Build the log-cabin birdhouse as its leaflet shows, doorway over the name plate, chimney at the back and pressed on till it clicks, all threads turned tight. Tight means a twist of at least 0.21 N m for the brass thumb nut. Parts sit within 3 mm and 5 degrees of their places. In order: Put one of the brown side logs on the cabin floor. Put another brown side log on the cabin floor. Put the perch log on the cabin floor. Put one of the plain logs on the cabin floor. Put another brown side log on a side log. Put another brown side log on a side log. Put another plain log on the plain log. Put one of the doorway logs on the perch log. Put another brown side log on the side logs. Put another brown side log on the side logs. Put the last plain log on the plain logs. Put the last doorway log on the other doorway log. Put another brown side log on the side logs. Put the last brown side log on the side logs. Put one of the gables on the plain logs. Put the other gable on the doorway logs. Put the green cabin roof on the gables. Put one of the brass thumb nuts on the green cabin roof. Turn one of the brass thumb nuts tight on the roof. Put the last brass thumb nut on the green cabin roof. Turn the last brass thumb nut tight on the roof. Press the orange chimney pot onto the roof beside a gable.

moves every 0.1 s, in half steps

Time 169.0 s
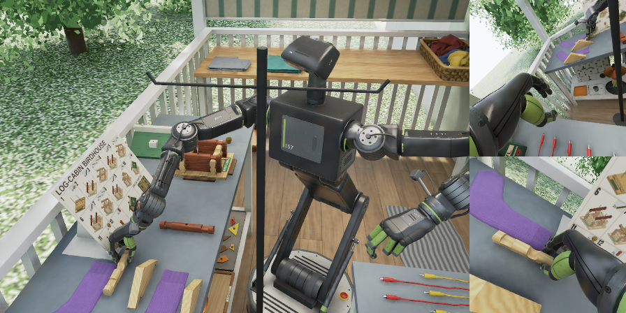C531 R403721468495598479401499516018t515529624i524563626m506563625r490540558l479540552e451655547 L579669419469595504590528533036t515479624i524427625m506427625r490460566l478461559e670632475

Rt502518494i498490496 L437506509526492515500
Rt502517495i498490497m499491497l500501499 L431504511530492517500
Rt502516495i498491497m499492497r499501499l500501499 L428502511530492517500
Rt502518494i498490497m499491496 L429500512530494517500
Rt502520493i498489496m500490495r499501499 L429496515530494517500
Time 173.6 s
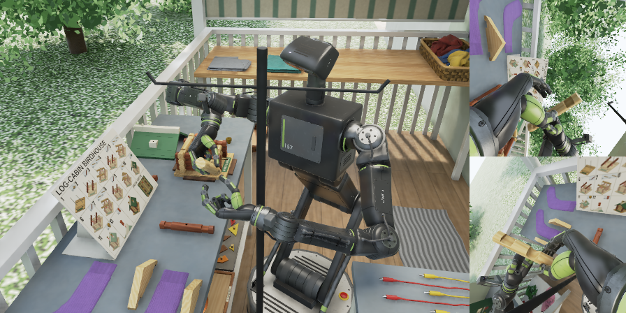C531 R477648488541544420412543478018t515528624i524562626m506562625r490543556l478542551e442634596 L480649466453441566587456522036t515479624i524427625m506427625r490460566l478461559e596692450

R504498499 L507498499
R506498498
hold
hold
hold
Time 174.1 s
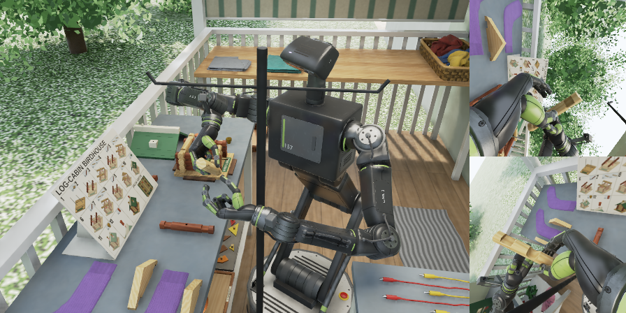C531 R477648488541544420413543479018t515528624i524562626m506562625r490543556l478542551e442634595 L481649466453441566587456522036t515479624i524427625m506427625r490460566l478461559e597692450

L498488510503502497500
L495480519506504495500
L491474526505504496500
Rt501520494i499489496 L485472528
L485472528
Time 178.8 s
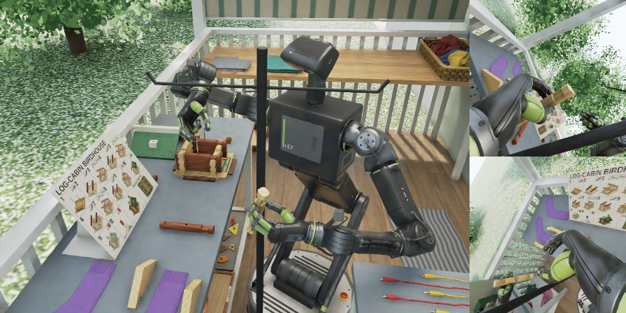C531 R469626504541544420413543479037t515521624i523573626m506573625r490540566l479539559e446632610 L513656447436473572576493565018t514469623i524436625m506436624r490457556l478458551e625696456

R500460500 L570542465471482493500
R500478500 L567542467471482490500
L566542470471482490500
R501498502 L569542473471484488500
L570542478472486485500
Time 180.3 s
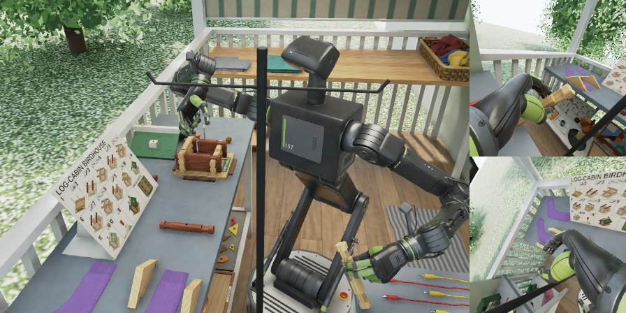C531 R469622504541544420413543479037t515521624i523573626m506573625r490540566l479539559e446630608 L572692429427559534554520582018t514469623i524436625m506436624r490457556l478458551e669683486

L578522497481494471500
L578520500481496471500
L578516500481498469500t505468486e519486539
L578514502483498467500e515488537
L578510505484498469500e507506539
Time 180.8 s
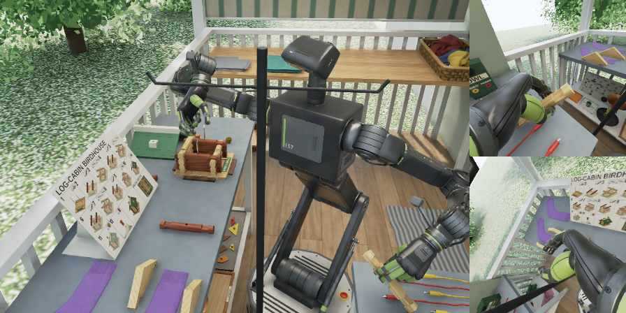C531 R469622504541544420412543479037t515521624i523573626m506573625r490540566l479539559e446630608 L595698429446582519557519580018t515469623i523436625m506436624r490457556l478458551e674681498

L578506505484498469500e500516534
L578502505486500468500e496520527
L577498508487500466500e498512523
L575494508489500465500e501504520
L573492509489502465500e497508515
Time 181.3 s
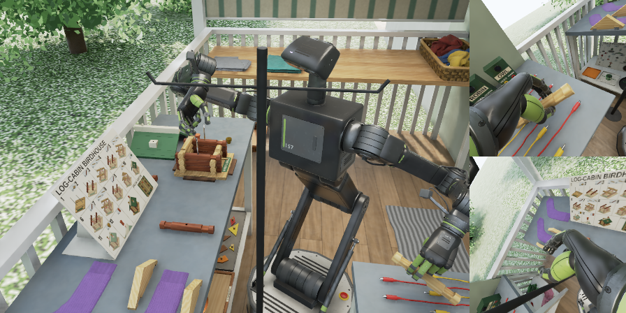C531 R469622504541544420412543479037t515521624i523573626m506573625r490540566l479539559e446630608 L617698430475597506561511578018t515469623i523436625m506436624r490457556l478458551e674684506

L570488512490502466500e500502513
L566486513491502468500e499504508
L553486510495502473500e496510501
L540488508496500480500
L521492503498500488500
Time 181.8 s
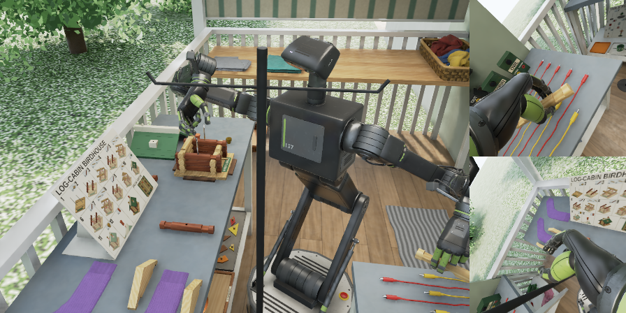C531 R469622504541544420412543479037t515521624i523573626m506573625r490540566l479539559e446630608 L633696433499600500564501577018t515469623i523436625m506436624r490457556l478458551e674686509

hold
hold
L498498501
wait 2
R497500500 L497500500
R494502500 L494500500
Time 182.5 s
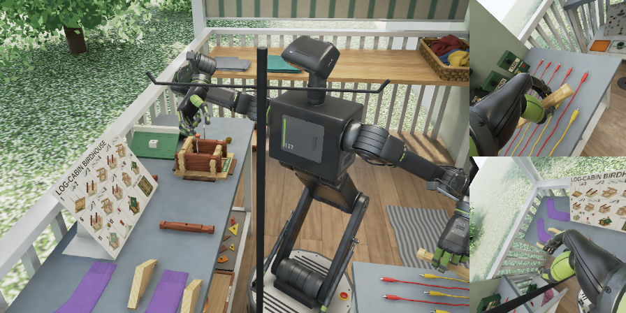C531 R469622504541544420412543479037t515521624i523573626m506573625r490540566l479539559e446630608 L633696433500600500564500577018t515469623i523436625m506436624r490457556l478458551e674685509

hold
hold
Lt504469486
hold
B499499498
B496497492
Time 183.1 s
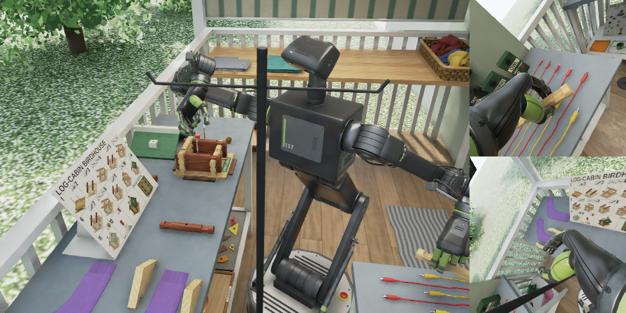C531 R468622504541544420412543479037t515521624i523573626m506573625r490540566l479539559e446630609 L632696433500600500564500577018t515469623i523436625m506436624r490457556l478458551e674685508

B492494481
B487490468
B482486457
B478482448
B475480440
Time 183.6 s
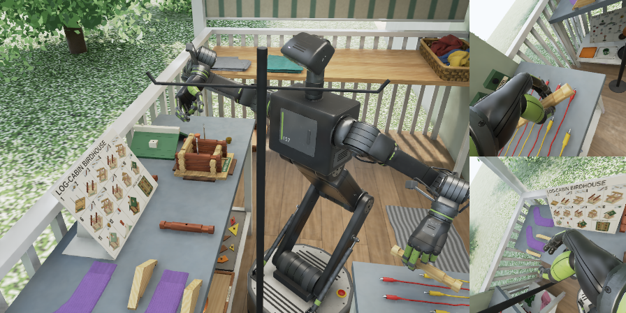C531 R462622532528544415410543493037t515521624i523573626m506573625r490540566l479539559e454630635 L613696436500600500575500566018t515469623i523436625m506436624r490457556l478458551e667685505

B472479433
B469477428
B468476425
R501498502498500501500 B467476423
R500498503 B467476423
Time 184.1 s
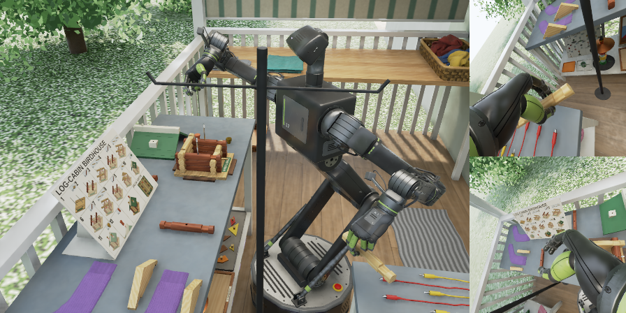C531 R461622584503544410412543518037t515521624i523573626m506573625r490540566l479539559e482630684 L579696450500600500591500542018t515469623i523436625m506436624r490457556l478458551e651685501

B469477426
B471478431
B473480437
B476482444
B480485453
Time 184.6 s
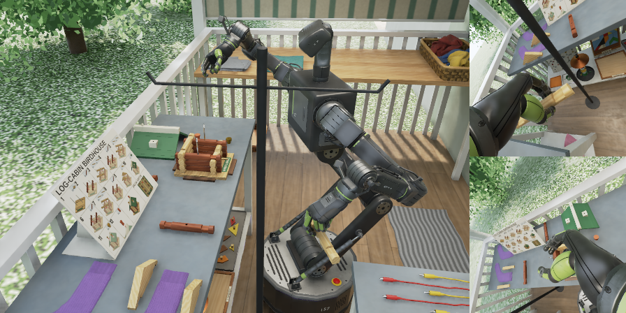C531 R474622629481543412418543539037t515521624i523573626m506573625r490540566l479539559e519630721 L555695469500600500598500519018t515469623i523436625m506436624r490457556l478458551e636685501

B485488463
B489491474
Lt503468486 B494495486
hold
hold
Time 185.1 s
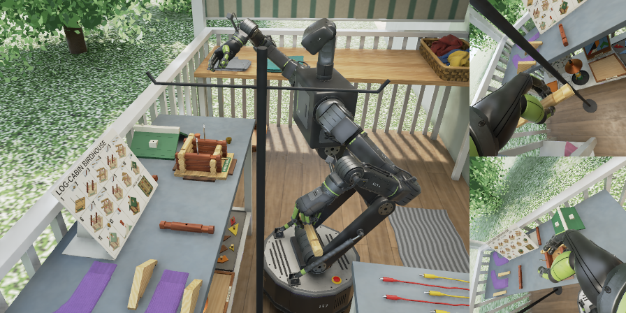C531 R478622640475543413421543544037t515521624i523573626m506573625r490540566l479539559e533630731 L549696475500600500599500512018t514469623i523436625m506436624r490457556l478458551e631685502

hold
hold
hold
L495510519508502501500
L487526537518502500500
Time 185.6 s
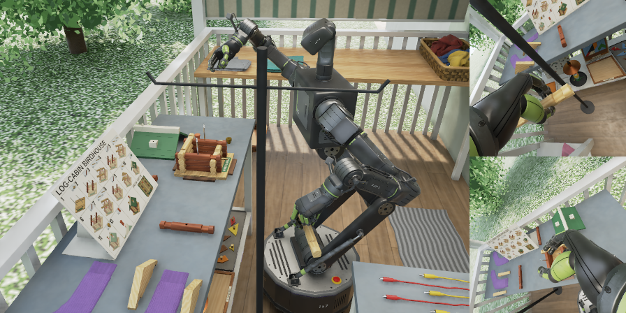C531 R478622639475543413421543544037t515521624i523573626m506573625r490540566l479539559e533630731 L548698478500600505599500512018t514469623i523436625m506436624r490457556l478458551e631686502

L483534551523504499500
L479536562527506498500
L475536573531506500500
L474534582534508500500
L473530586534510500500
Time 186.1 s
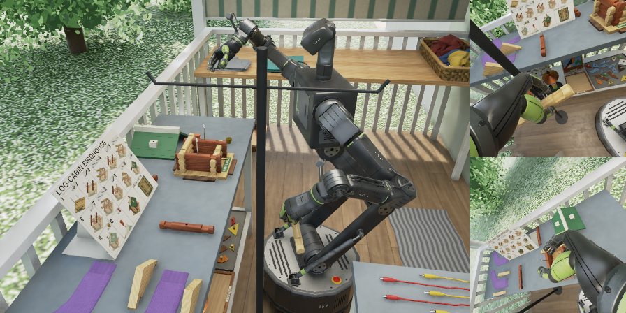C531 R478622639475543413421543544037t515521624i523573626m506573625r490540566l479539559e533630731 L542708498502594533600496504018t514469623i523436625m506436624r490457556l478458551e630690505

L472526588534510500500
L474518590533512499500
L475512592533514499500
L476506593533516499500
L476502593533516499500
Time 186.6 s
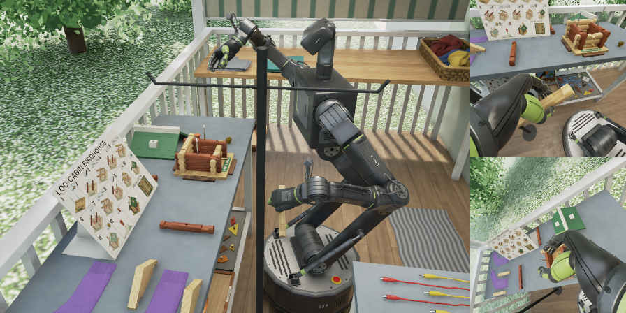C531 R478622639475543413421543544037t515521624i523573626m506573625r490540566l479539559e533630731 L536711525510579560599496490018t514469623i523436625m506436624r490457556l478458551e625695505

L478496595531518497500e471510488
L478488595530520498500
L479482596528522500500
L479478596527522498500
L478474595526522497500
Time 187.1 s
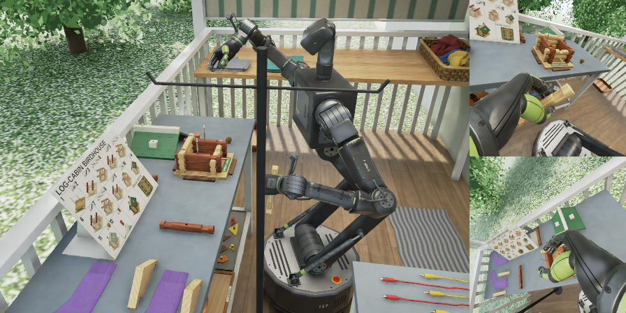C531 R478622639475544413421543544037t515521624i523573626m506573625r490540566l479539559e533630731 L530707552526560576595499469018t514469623i523436625m506436624r490457556l478458551e614699501

L476468593523524496500
L473464593520526496500
L472460594516526497500e395528502
L469458591510526497500e383530513
L465456589503524497500e370524523
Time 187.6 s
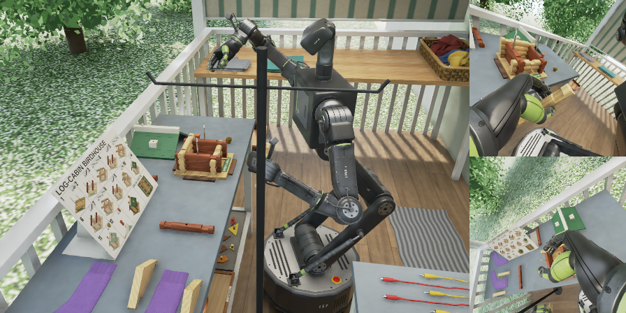C531 R478622639475544414421543544037t515521624i523573626m506573625r490540566l479539559e533630731 L524696578548547574584501445018t514469623i523436625m506436624r490457556l478458551e588705500

L458456590496522498500
L452458590489518499500
L448460588480512501500
L447462583471508503500
L452466580468504506500
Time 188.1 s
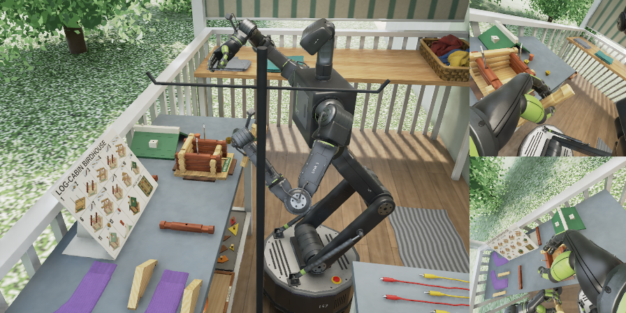C531 R478622639475544413421543544037t515521624i523573626m506573625r490540566l479539559e533630731 L511686601558558557575490434018t514469623i523436625m506436624r490457556l478458551e548703512

L457470573465500508500t505469486
L462476563465496511500
L467480554466492513500
L469484544468490514500
L470486536470488517500
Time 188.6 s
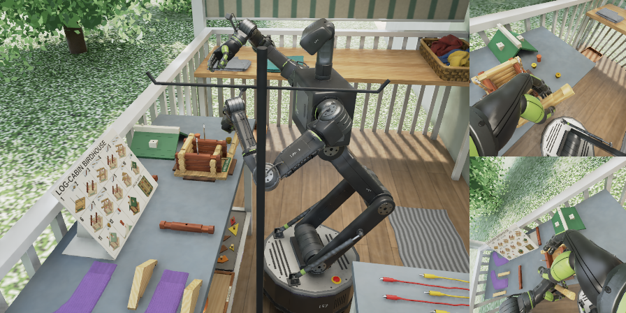C531 R478622640475543413421543544037t515521624i523573626m506573625r490540566l479539559e533630731 L500682616549579537579478444018t514469623i523436625m506436624r490457556l478458551e522687527

L469490529471488519500
L467492523471486519500e460440533
L466492518473484520500e464430522
L466492513476484521500e470428517
L464496507476484521500e476430512
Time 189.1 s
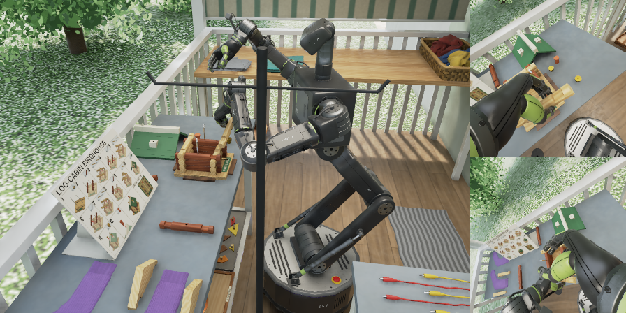C531 R478622640475543413421543544037t515521624i523573626m506573625r490540566l479539559e533630731 L490682621529594520590480461018t514469623i523436625m506436624r490457556l478458551e512670534

L462500501477482522500e481444518
L459506498478482524500e487462522
L459512495479482525500e491478521
L460526489481484524500e496492517
L464542488484486521500e499506508
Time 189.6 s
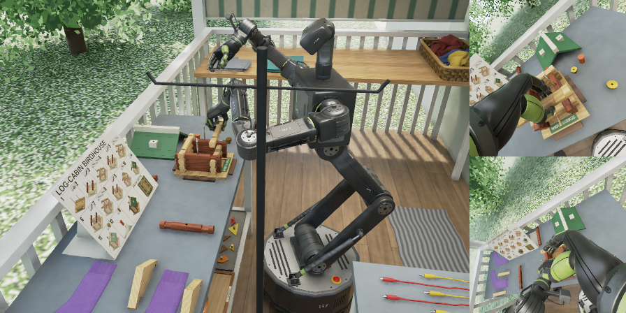C531 R478622640475543413421543544037t515521624i523573626m506573625r490540566l479539559e533630731 L477687620506600503598495479018t514469623i523436625m506436624r490457556l478458551e508661539

L477552491490490516500e503518503
L492552494495496509500e504524499
L502530496
L503508497
hold
hold
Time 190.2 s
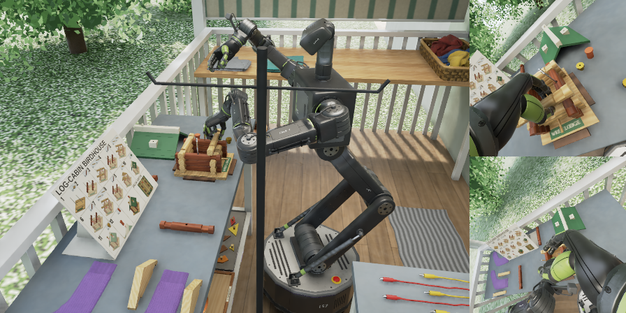C531 R478622640475543413421543544037t515521624i523573626m506573625r490540566l479539559e533630731 L474696619500600500598500482018t514469623i523436625m506436624r490457556l478458551e509664539

hold
hold
L505498496
L503496495
hold
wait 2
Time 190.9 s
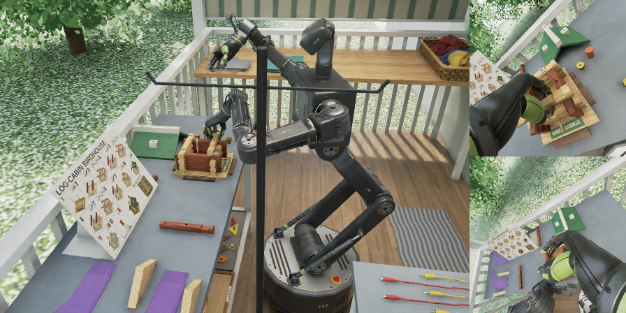C531 R478622640475543413421543544037t515521624i523573626m506573625r490540566l479539559e533630731 L474696618500600500598500482018t514469623i523436625m506436624r490457556l478458551e509664539

L512498498496502501500
L519496497491504502500
L516496497493504504500
hold
hold
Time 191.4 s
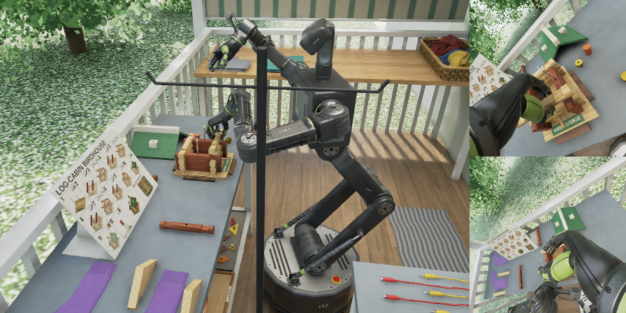C531 R478622640475543413421543544037t515521624i523573626m506573625r490540566l479539559e533630731 L477695618498600495598501480018t514469623i523436625m506436624r490457556l478458551e509663539

hold
L500500497503498497500
L500500494507498496500
L502500496
L503500497503500500500
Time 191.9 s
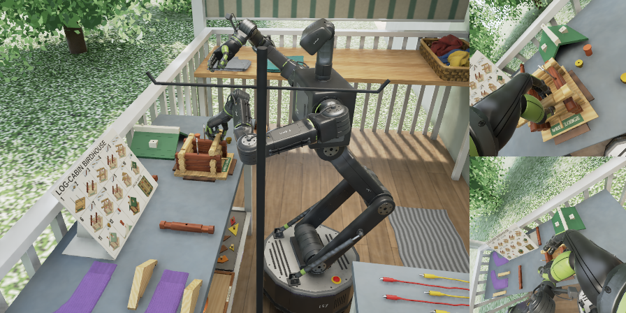C531 R478622640475543413421543544037t515521624i523573626m506573625r490540566l479539559e533630731 L477696617500600498598500481018t514469623i523436625m506436624r490457556l478458551e509665538

R503498497 L503510500
L502522499
L502522499
L503518497
L503514500496500501500
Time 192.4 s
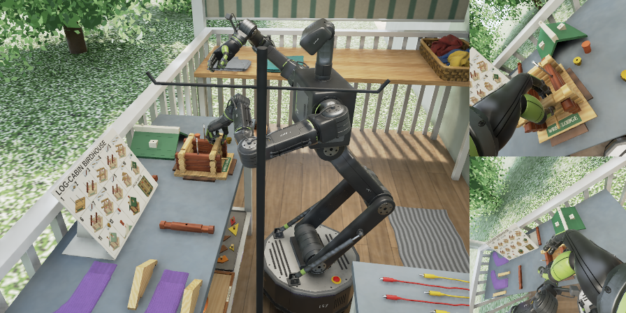C531 R478622640475543413421543544037t515521624i523573626m506573625r490540566l479539559e533630731 L477701617500600498598500481018t514469623i523436625m506436624r490457556l478458551e510668538

L503512500491500502500
L503504500493500501500
hold
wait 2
Lt502483495i499508498m500508497
Lt499500500i500501500m500501500
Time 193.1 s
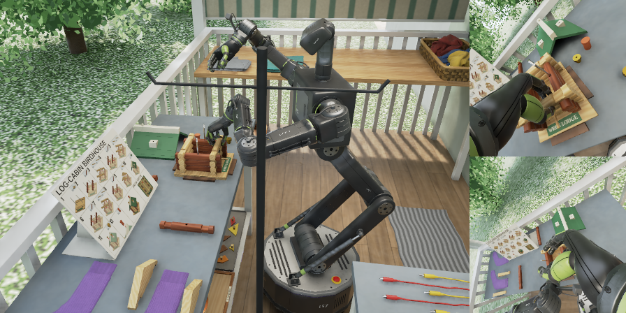C531 R478622640475543413421543544037t515521624i523573626m506573625r490540566l479539559e533630731 L477703618500600494598499481018t515469623i523436625m506436624r490457556l478458551e510667540

Lt500502500i500498500m500498500
Lt500504500i500496500m500496500
Lt500508500i500492500m500493500r500501502l500501501
Li500493500m500493500r500503503l500500503
Lt501505500i500497500m500496500r500502506l500501503
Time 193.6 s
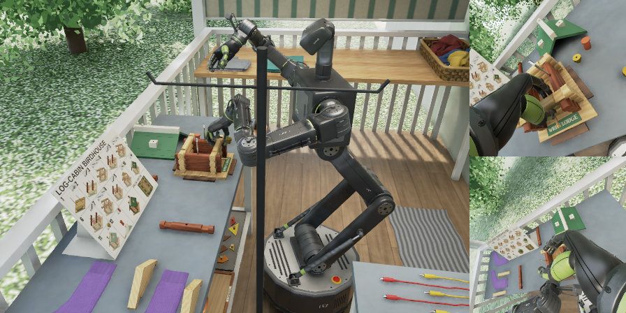C531 R478622640475543413421543544037t515521624i523573626m506573625r490540566l479539559e533630731 L477703618500600494598499481034t514477624i523428625m506429625r490459558l478459552e510667539

Lr500501504l501502506
L502492499t501500501m500500501
L502480499r500500502l500500503
L505460496r500500502l500500502
L508440491r500500502
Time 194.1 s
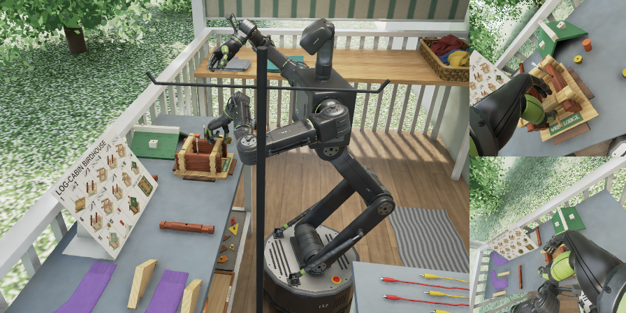C531 R478622640475543413421543544037t515521624i523573626m506573625r490540566l479539559e533630731 L477697617500600494598499481036t515479625i523428625m506427626r490460563l478461559e509664540

L518430475r500500502e495446478
L533428452r500500502e501432452
L544430434r500500502e509446440
L549432425e519446432
Re503498503 L549438425e526440428
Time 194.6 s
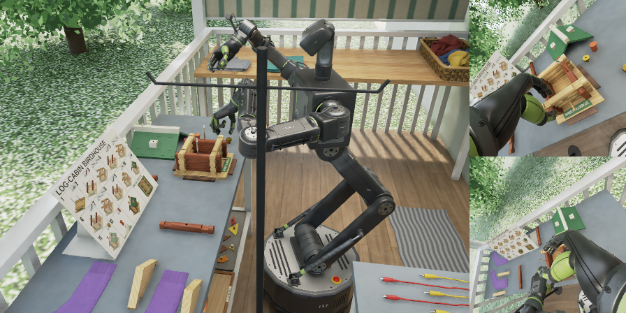C531 R478622639475543413421543544037t515521624i523573626m506573625r490540566l479539559e533630731 L486680604499600494598500481035t515478625i523428625m506427626r490460566l478461559e511651527

L546442430e533428430
L540456442e532448442
L531462456
L520476470
hold
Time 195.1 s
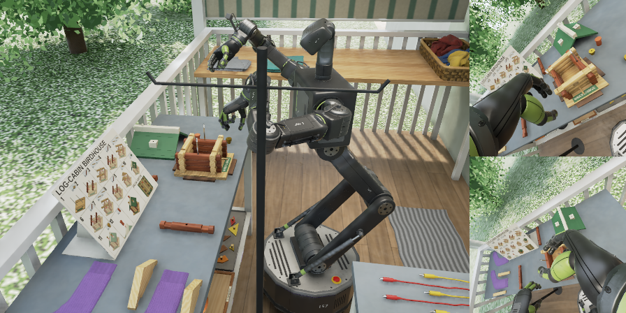C531 R478622640475543413421543544037t515521624i523573626m506573625r490540566l479539559e533630731 L495669590499600494598500481035t515478625i523428625m506427626r490460566l478461559e518639513

hold
L502500499
hold
hold
hold
B501500505
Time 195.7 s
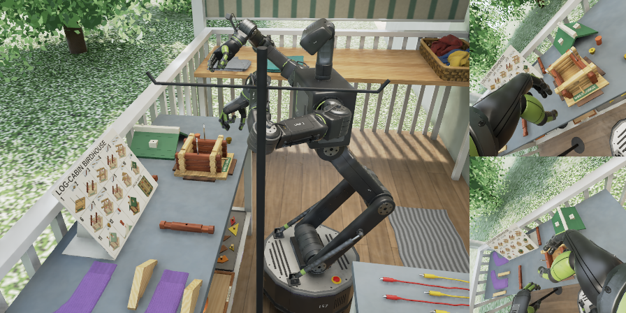C531 R478622639475543413421543544037t515521624i523573626m506573625r490540566l479539559e533630731 L495669590500600494598499481035t515478625i523428625m506427626r490460566l478461559e518639513

B501500514
B502500525
L503498497 B503499535
B504499544
B504499552
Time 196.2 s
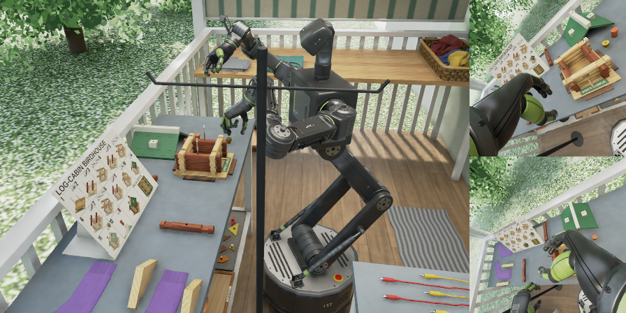C531 R473622625486543411416543534037t515521624i523573626m506573625r490540566l479539559e519630725 L496669578500600494600499494035t515478625i523428625m506427626r490460566l478461559e528639506

B505500559
B506500565
B506499571
B507499576
B507499578
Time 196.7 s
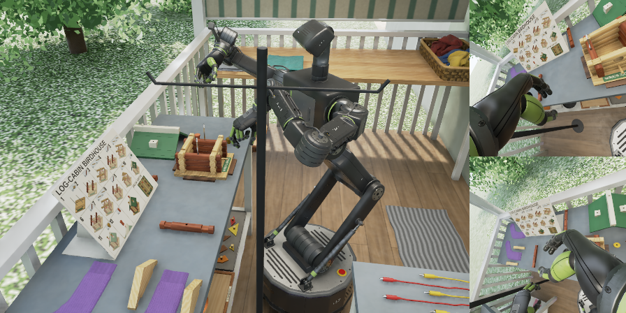C531 R470622591513543411410543508037t515521624i523573626m506573625r490540566l479539559e483630697 L506669552502600494597499523035t515478625i523428625m506427626r490460566l478461559e559639492

B507499578
B507499579
B507499578
B506500574
B506500569
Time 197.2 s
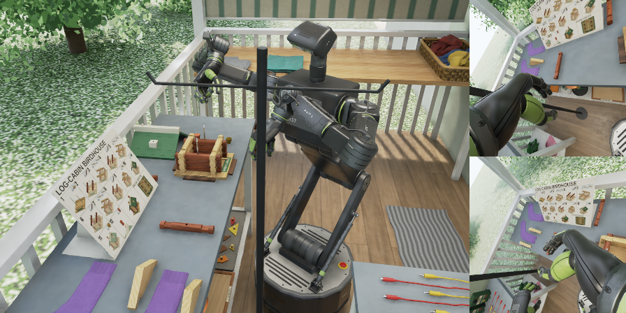C531 R476622560536543417411543484037t515521624i523573626m506573625r490540566l479539559e463630670 L521669533504600495588499548035t515478625i523428625m506427626r490460566l478461559e585639488

B505499564
B505499558
B504499550
B504499542
B503500532
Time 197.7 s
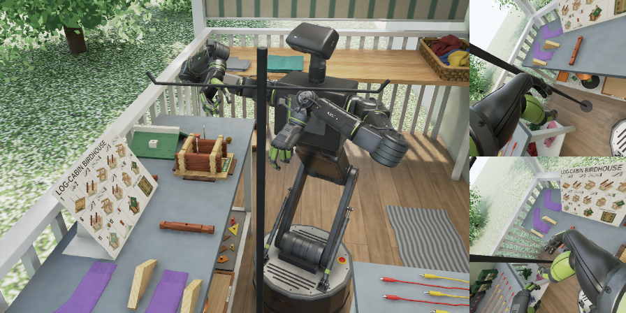C531 R486622539551543426416543467037t515521624i523573626m506573625r490540566l479539559e451630642 L535669521504600496577499564035t515478625i523428625m506427626r490460566l478461559e608639491

B502500522
B501500512
hold
hold
hold
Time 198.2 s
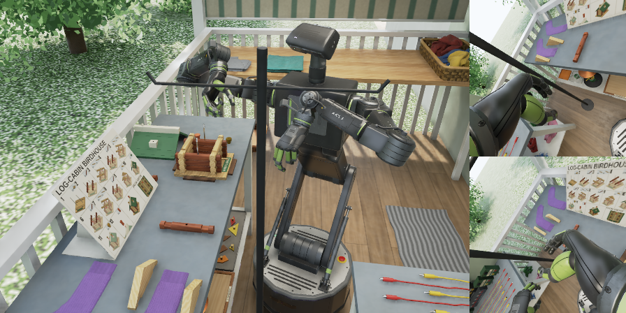C531 R488622536554543428417543464037t515521624i523573626m506573625r490540566l479539559e449630636 L538669520505600496575499566035t515478625i523428625m506427626r490460566l478461559e613639491

hold
hold
hold
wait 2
R495490507501498502500
R482486513501496504500
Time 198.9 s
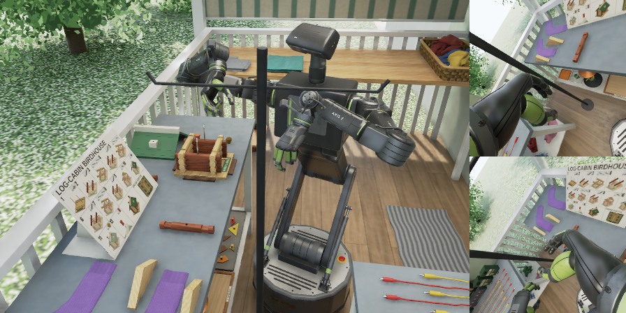C531 R487621537554544428417543464037t515521624i523573626m506573625r490540566l479539559e449630636 L538669519505600496575499566035t515478625i523428625m506427626r490460566l478461559e613639491

R465494524502494506500
R449508535505492509500
R434520543506488513500
R425528547507484515500
R423532549509482516500
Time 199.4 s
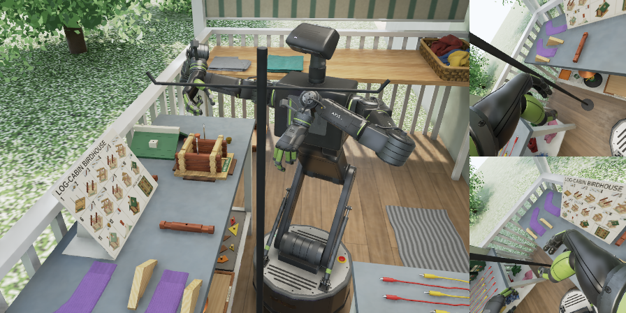C531 R469627548556554437417536457036t515521624i523573626m506573625r490540566l479539559e450638648 L538669520505600496575499566035t515478625i523428625m506427626r490460566l478461559e613639491

R423534549508480519500
R423536549509478524500
R423536549511478525500
R425536547511478525500
R425536547508476525500
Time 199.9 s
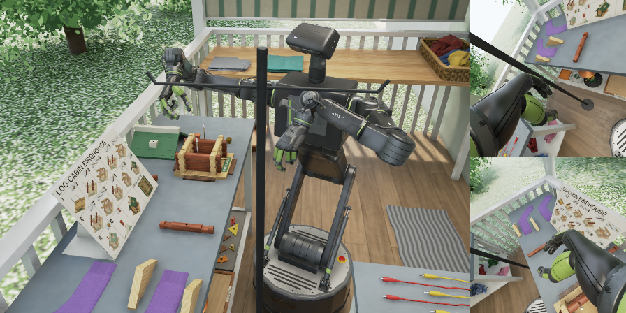C531 R447638562555571455422524442036t515521624i523573626m506573625r490540566l479539559e453643658 L538669519505600496575499566035t515478625i523428625m506427626r490460566l478461559e613639491

R428534548508476528500
R429534546508476528500
R431534545508476528500
R431532545505476527500
R432532547505476527500
